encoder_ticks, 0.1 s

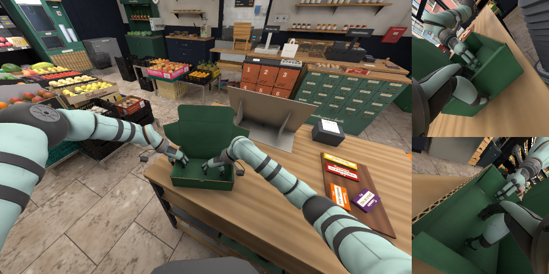R joints 41 29 -34 93 90 -87 -8, 471 -63 875, 0 1 -100, 21 98 1, 57, tips 13 4 104, 18 73 105, 3 75 105. L joints 100 39 -128 75 -7 47 59, 509 90 894, -1 -8 -100, 14 99 -8, 22, tips 13 -23 104, 17 -57 105, 4 -58 105. Torso joints 283. Base. Camera 125 -5 1417, 74 -5 -67, -6 -100 1
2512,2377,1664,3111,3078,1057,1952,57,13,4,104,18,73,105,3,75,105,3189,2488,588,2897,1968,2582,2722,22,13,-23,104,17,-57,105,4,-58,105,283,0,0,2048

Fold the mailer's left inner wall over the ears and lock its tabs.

2509,2373,1659,3104,3068,1061,1947,56,14,4,104,18,73,105,3,74,105,3189,2491,587,2900,1968,2583,2721,6,14,-37,100,17,-48,103,4,-53,104,283,0,0,2048
